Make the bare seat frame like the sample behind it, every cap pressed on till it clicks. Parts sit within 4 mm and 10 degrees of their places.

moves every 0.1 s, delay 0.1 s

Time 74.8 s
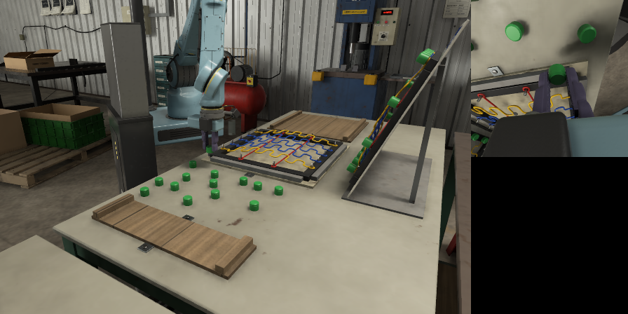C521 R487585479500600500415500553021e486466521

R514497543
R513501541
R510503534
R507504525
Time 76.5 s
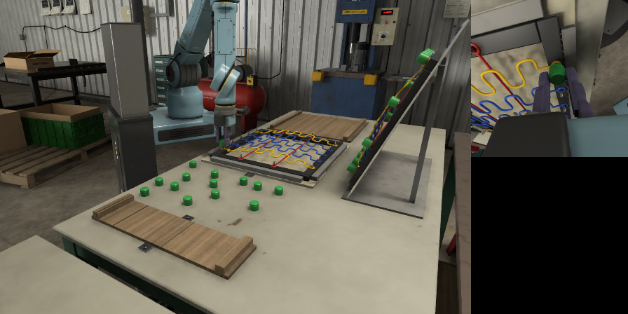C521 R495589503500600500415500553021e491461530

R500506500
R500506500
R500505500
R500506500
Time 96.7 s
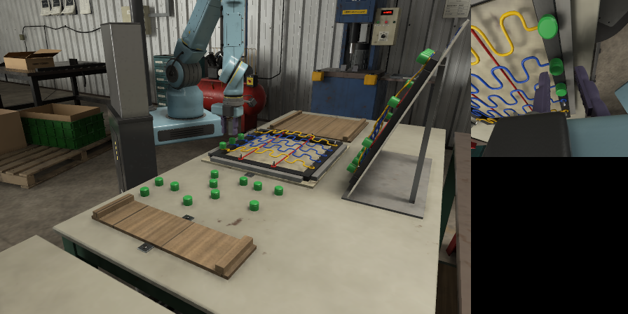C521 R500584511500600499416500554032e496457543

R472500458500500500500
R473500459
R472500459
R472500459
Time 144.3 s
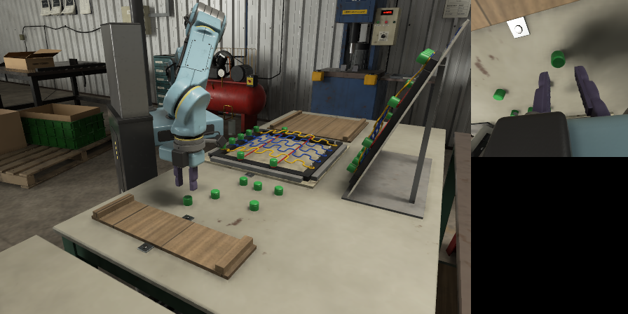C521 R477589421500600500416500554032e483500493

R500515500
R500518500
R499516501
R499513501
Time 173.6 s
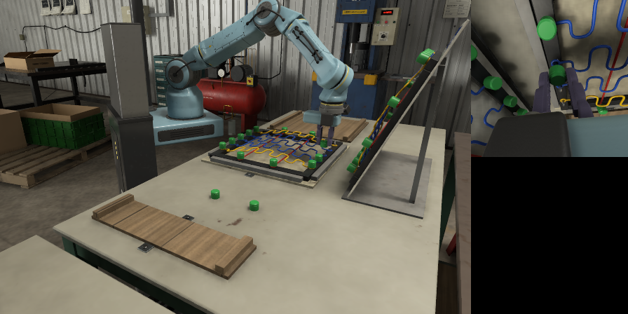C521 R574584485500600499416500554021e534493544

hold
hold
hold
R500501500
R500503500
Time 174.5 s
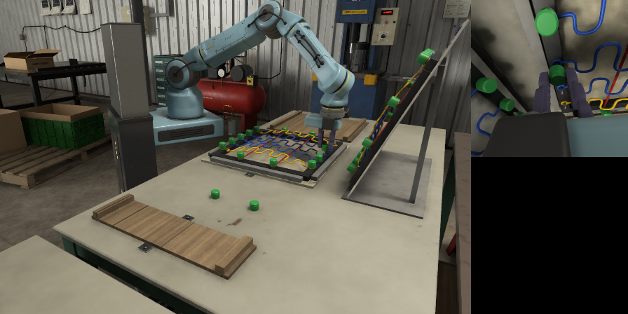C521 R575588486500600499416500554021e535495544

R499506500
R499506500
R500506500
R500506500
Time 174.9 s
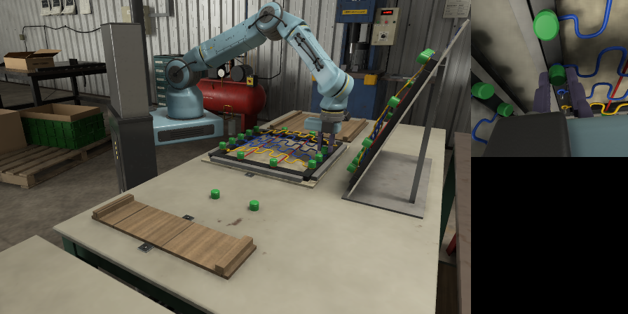C521 R575590486500600499416501554021e536496543

R500505500
R500507500
R500507500
R499505500
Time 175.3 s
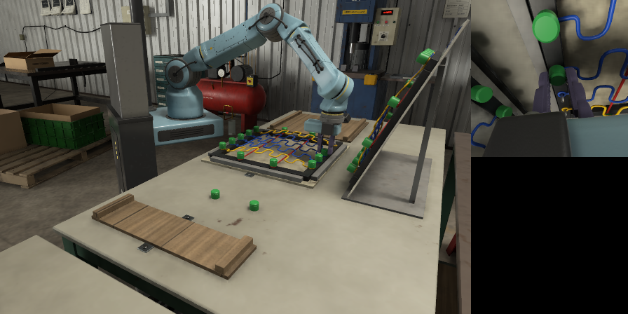C521 R575591486500600499416500554021e536497543

R499503500
R499500500
R499498500
hold
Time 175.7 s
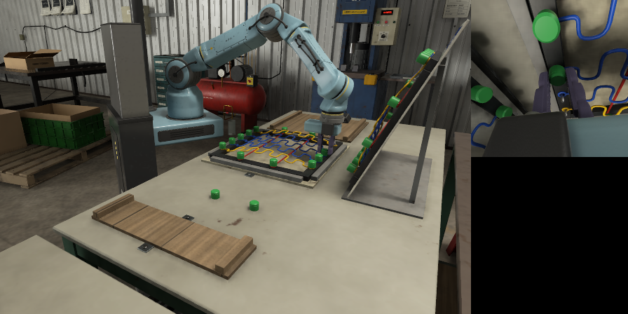C521 R575591486500600499416501554021e536497543

hold
R500500500
hold
hold
hold
R500500500500500500511
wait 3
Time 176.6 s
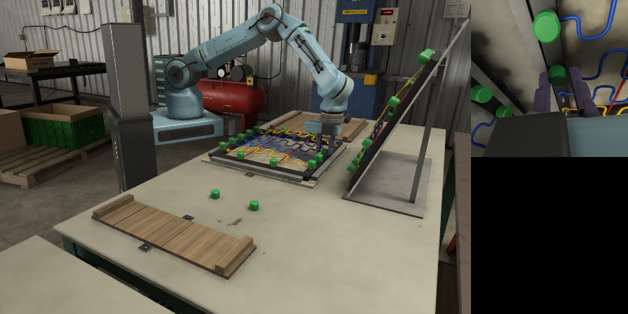C521 R575591486500600499416501554030e536497543

R499496499
R498487497
R493481489
R482483474
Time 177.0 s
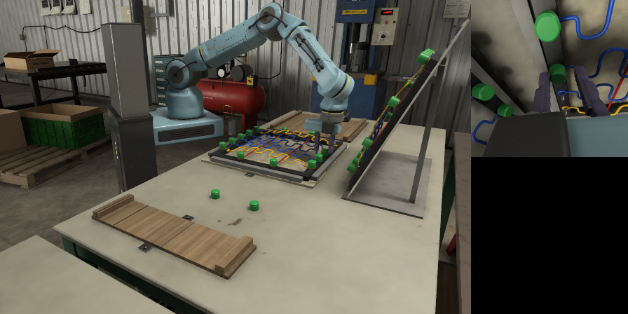C521 R575589485500600499416501554032e535495543

R472490462
R468496458
R468499458
R468501459
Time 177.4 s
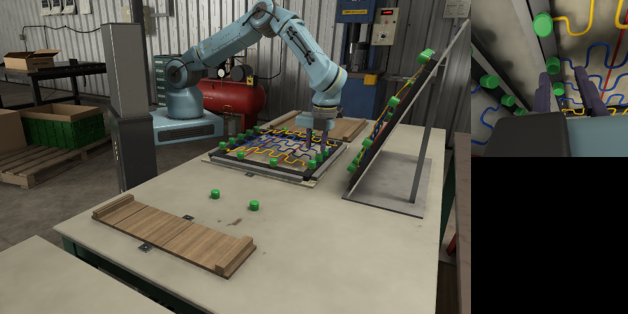C521 R563584471500600499416501554032e529493534

R467500458
R468500458
R468501458
R467501458
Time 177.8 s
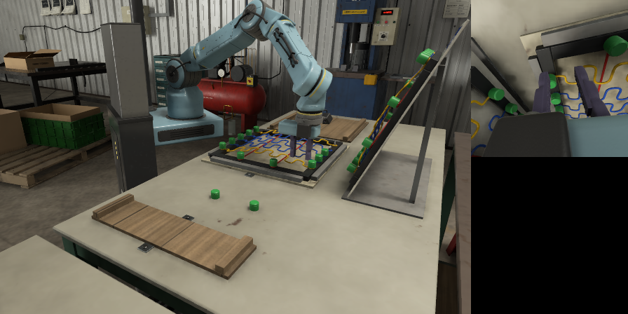C521 R549584454500600500416500554032e522496521

R467500458
R468500458
R468500458
R467501458
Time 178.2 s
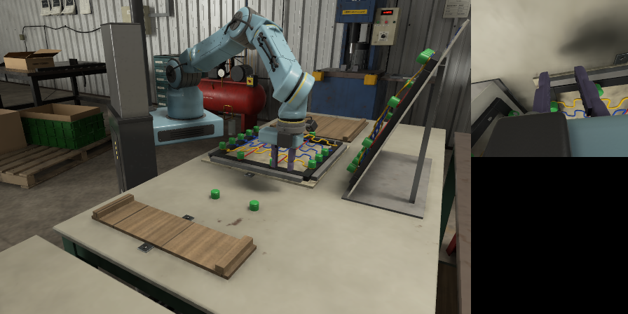C521 R532584433500600500416500554032e510505505

R469503460
R474506466
R480509474
R488511485
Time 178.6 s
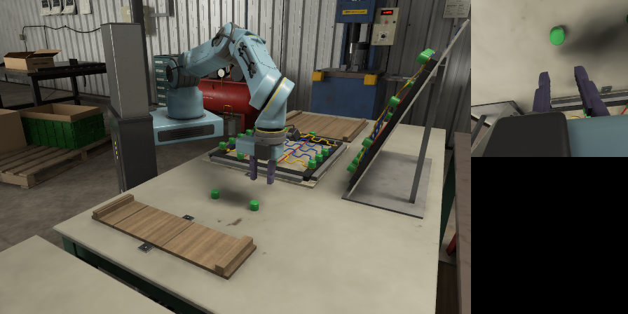C521 R520585419500600500416500554032e501514496

R494511492
hold
hold
hold
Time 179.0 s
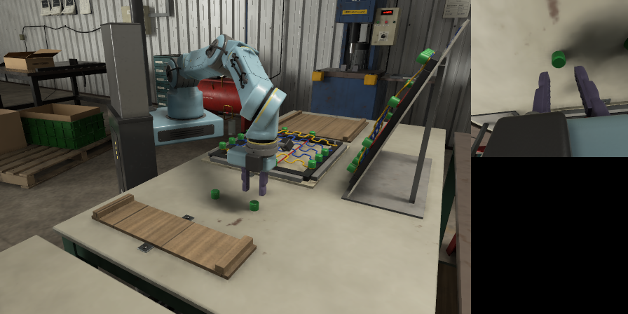C521 R517589415500600500416500554032e498520492

hold
R500508500
R500515500
R500518500
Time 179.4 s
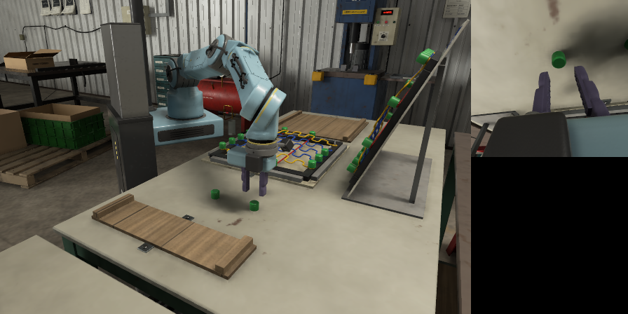C521 R517590415500600499416500554032e498521492

R500516501
R499513501
R499508500
R499503500
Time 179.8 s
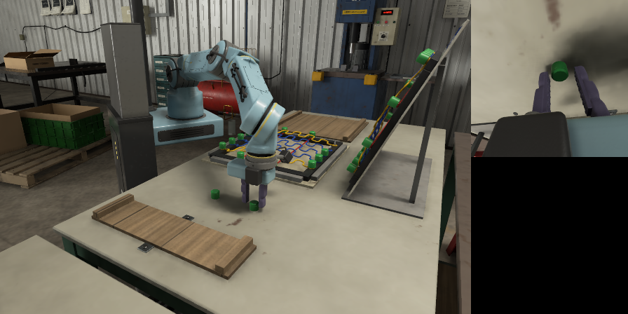C521 R516597415500600499416500554032e498524492

hold
R500500500
hold
R500500500500500501468
hold
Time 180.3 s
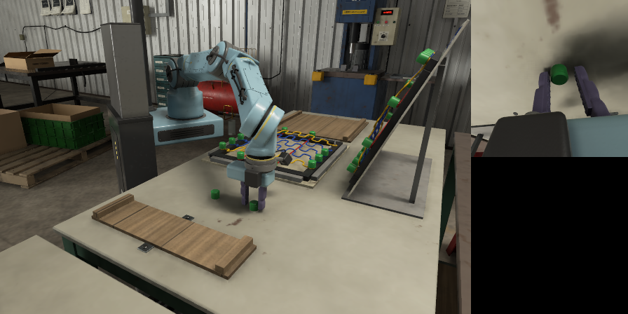C521 R516598415500600499416500554032e498525492

hold
hold
R500499500
R500490500
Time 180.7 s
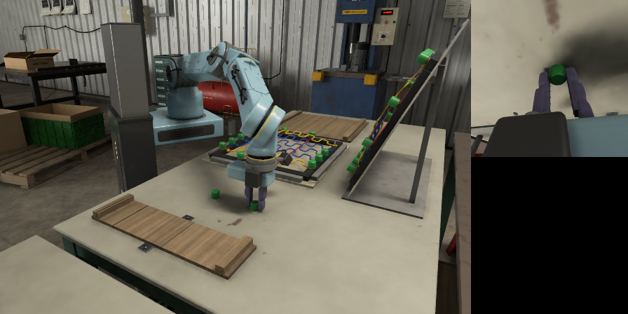C521 R516598415499600499416499554021e498525492

R501479502
R507469510
R515466519
R524473530
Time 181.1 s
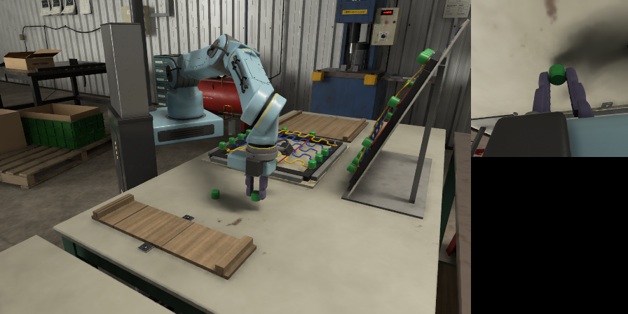C521 R517590417499600499416500554021e500518494

R528487538
R531496541
R530499541
R531500541
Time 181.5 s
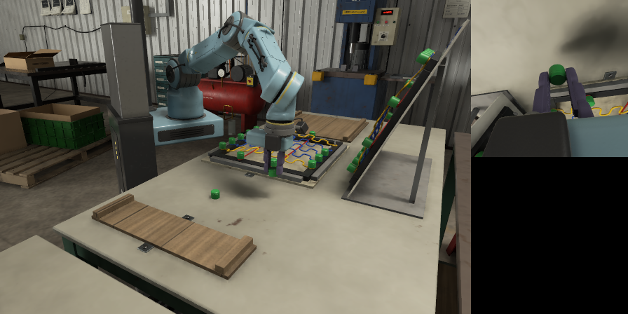C521 R529583431499600499416500554021e510504506

R531500541
R531500542
R530500541
R530499541
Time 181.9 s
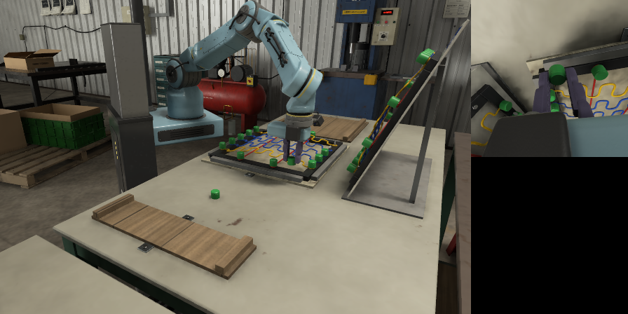C521 R544583449499600499416500554021e519496519

R531500541
R531500541
R531500541
R530500541
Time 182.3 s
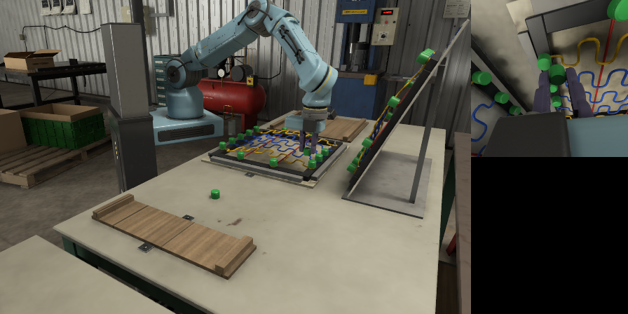C521 R558583467499600499416500554021e527492531

R530500541
R530500541
R530500540
R527501535
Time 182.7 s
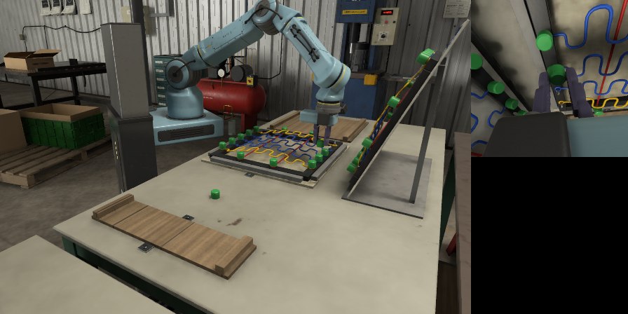C521 R572583485499600499416500554021e533491544

R522503529
R515506520
R508508511
R503506504
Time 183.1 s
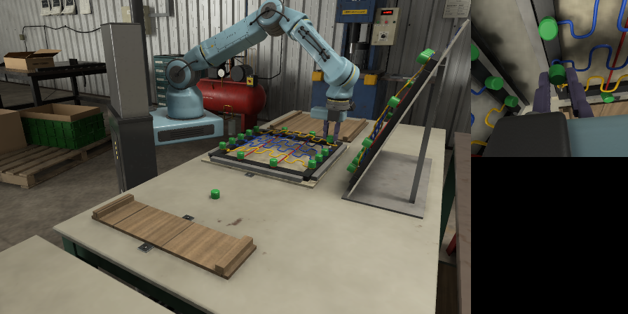C521 R582585498499600499416500554021e538493553

hold
hold
hold
R500501500
R500503501
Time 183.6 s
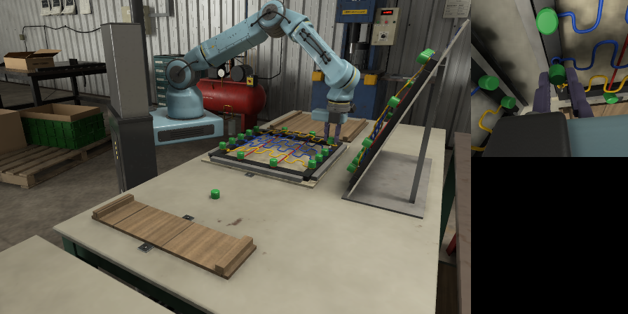C521 R583586498500600499416500554021e538494553

R500505501500499499500
R500506500
R500505500500500500500
R501506500
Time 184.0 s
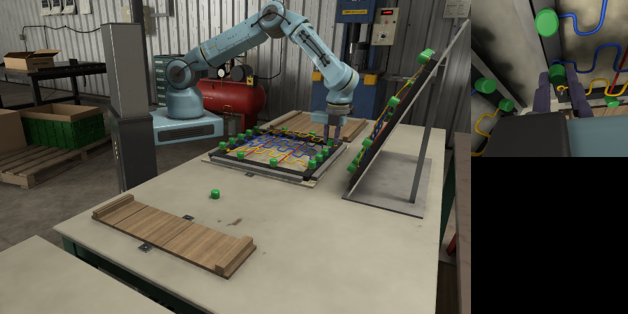C521 R582588498500600499415501553021e538494552

R500506500
R500506500
R500506501
R500506500
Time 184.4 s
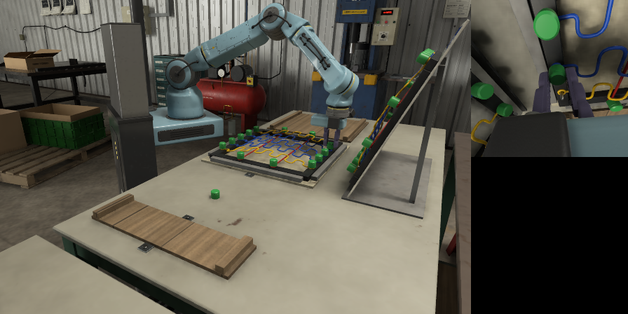C521 R583590498500600499415500553021e539496552

R500505500
R500506500
R500507500
R500505500
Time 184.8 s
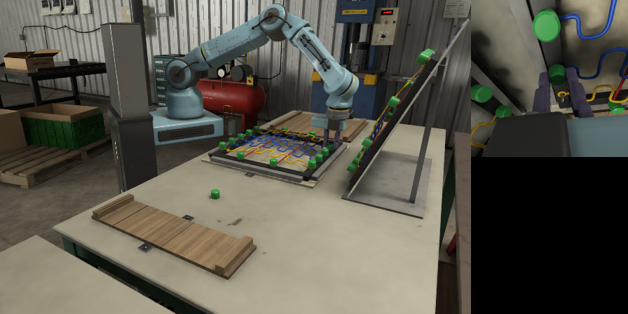C521 R583591498500600499415500553021e539497552

R500502500
R500500500
R500498500
hold
hold
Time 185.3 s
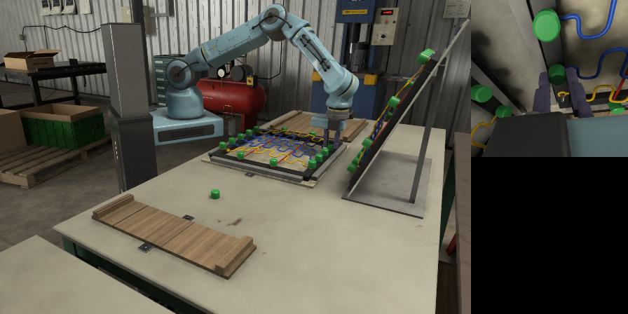C521 R583591498500600499415500553021e539496552

R500498500500500500511
hold
hold
hold
R499498500
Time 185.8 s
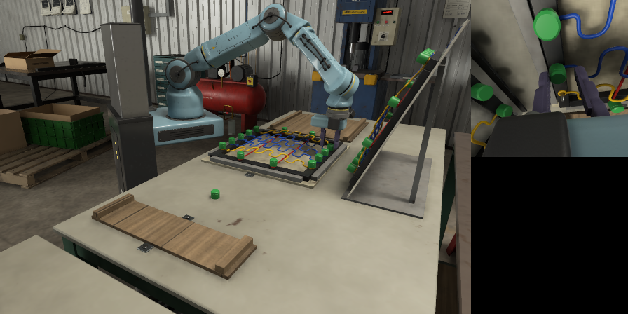C521 R583591498500600499415500553032e539496552

R498490498
R494483493
R480484482
R467490472
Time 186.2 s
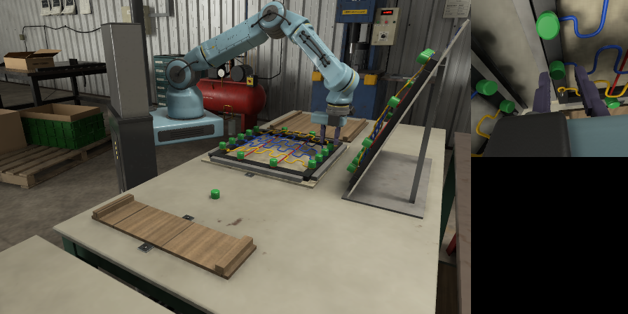C521 R582587497500600499415500553032e538494552

R460495467
R460498467
R460501467
R460500467
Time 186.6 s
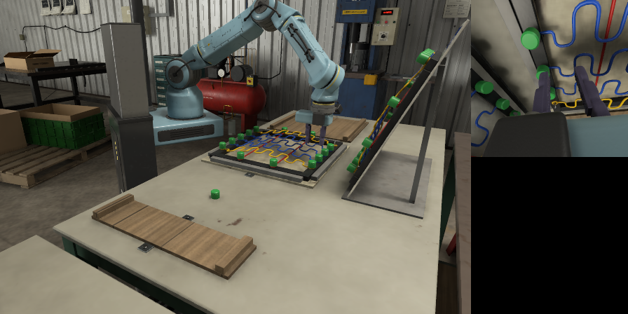C521 R565584484500600499415500553032e531488543

R460500467
R460500467
R460500468
R460500467
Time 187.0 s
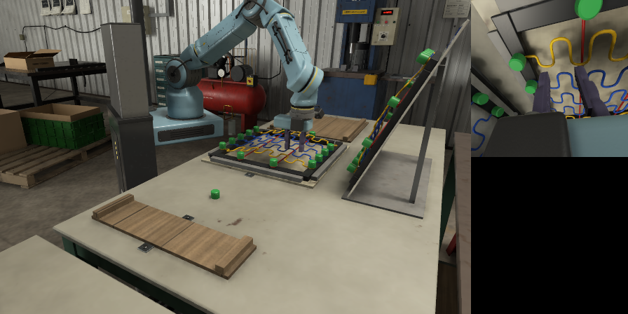C521 R545584469500600500415500553032e521486530

R460500467
R460500467
R460500467
R460500467
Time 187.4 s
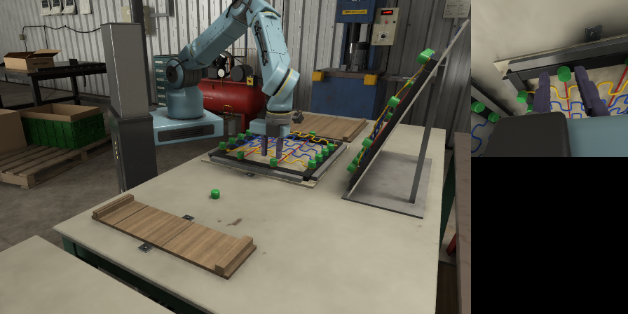C521 R529584457500600500415500553032e514486522

R460500468
R460500467
R460501467
R461502468
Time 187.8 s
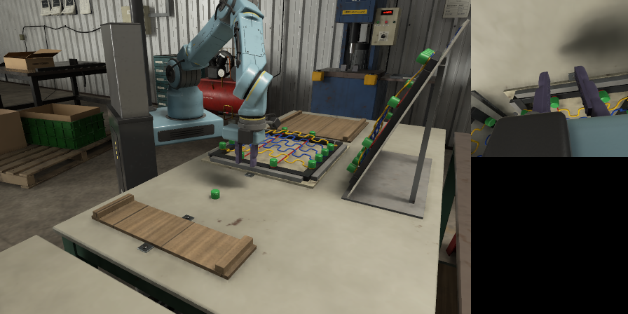C521 R511584443500600500415500553032e504489511

R466505473
R473509478
R483511486
R492511493
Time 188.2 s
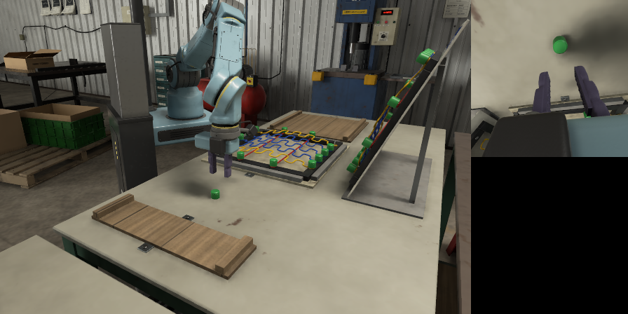C521 R495586431500600500415500553032e495494501

R498507498
hold
hold
R500500500
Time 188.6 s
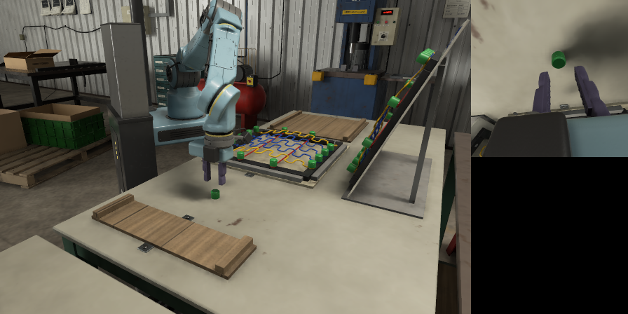C521 R493589429500600500415500553032e494497499

R500507500
R500514500
R500517500
R499516500
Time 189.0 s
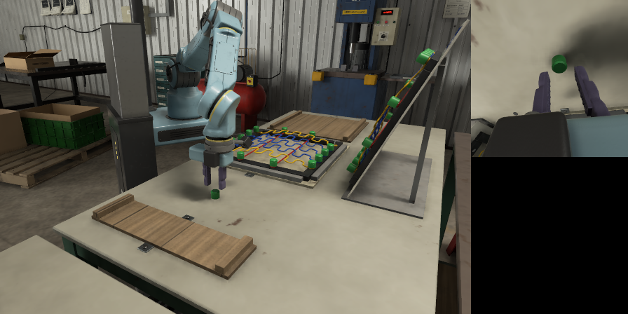C521 R493594429500600500415500553032e494499498

R499512501
R500508501
R500504501
hold
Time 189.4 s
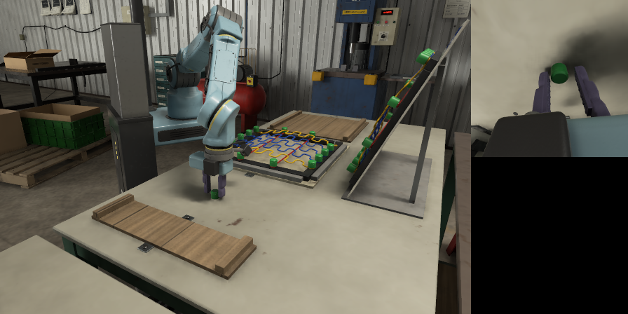C521 R493598430500600500415500553032e494501497

hold
hold
R500500500500500500468
hold
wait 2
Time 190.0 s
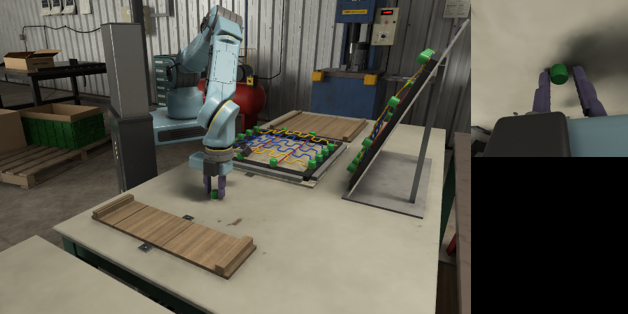C521 R493598430500600499415500553025e494501497

hold
hold
R500495500
R500485500
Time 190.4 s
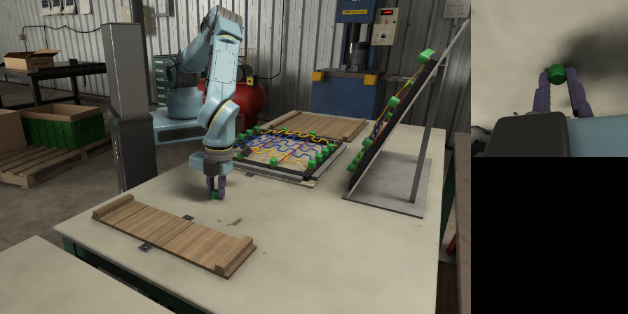C521 R493598430500600499415500553021e494501497

R505474504
R513465511
R522469520
R531481527
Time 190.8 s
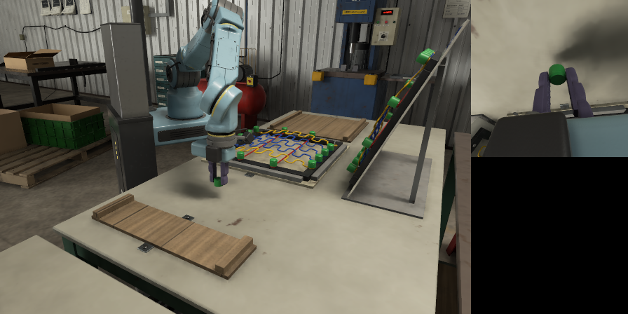C521 R495588432500600499415500553021e495494502

R536493532
R538497533
R538499533
R538500533
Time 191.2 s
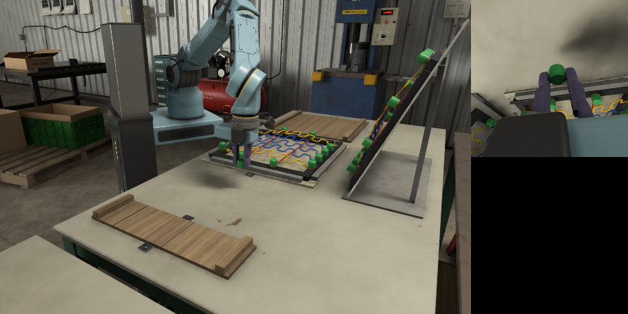C521 R511582444500600499416500553021e504487513

R538500534
R537500534
R537500533
R538500533
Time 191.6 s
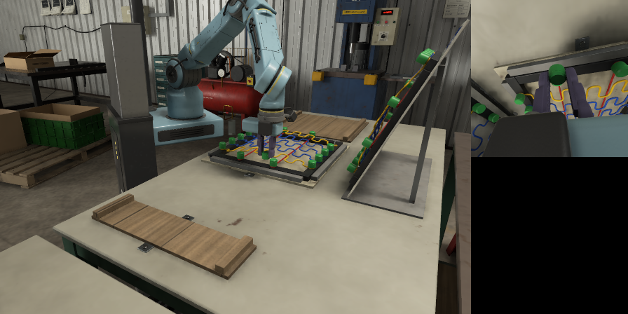C521 R530583460500600499415500553021e516484526

R538500534
R538500534
R537500533
R538500534
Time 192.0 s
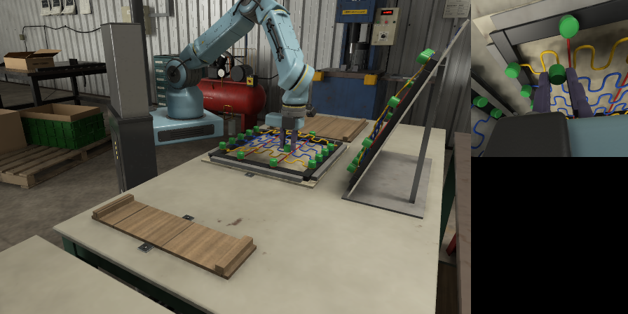C521 R545583473500600499416500553021e522483535

R538500534
R537500533
R537501533
R538501534
